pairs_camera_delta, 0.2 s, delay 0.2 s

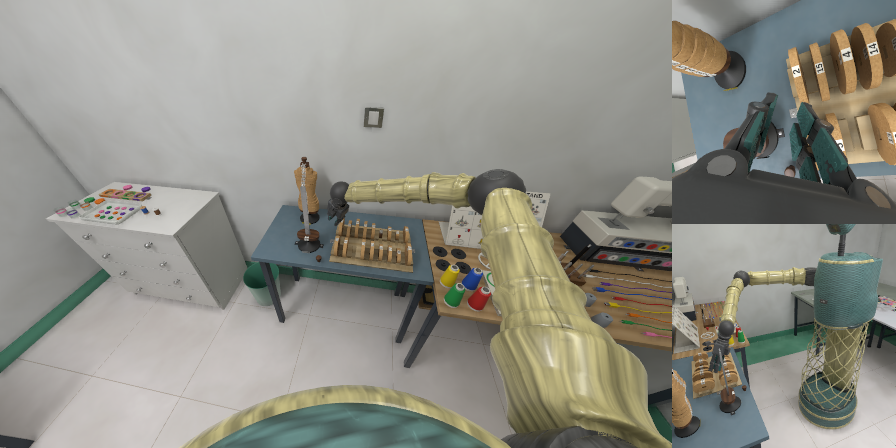R -2 -28 1064, -9 39 91, 72 67 -21, 29. Base. Head -10 40. Camera 824, 0 -77 -64

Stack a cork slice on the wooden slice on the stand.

position x=+22 y=-17 z=+27 rotation rx=-15.1 ry=-10.1 rz=-18.4 | base forward=+0 left=+0 turn_left=+0.0
